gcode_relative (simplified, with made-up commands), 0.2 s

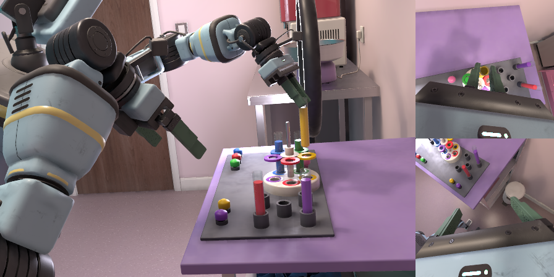R 429 -153 278, 39 47 -79, 77 -64 0, 110. L 626 320 234, 55 -22 -81, -36 -93 1, 21. Camera 641 -867 482, -21 94 -26, 98 19 -11

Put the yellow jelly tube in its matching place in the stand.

T2 G91 G1 X0.6 Y2.0 Z-3.3 A0.0 B0.0 C0.0 S17.0
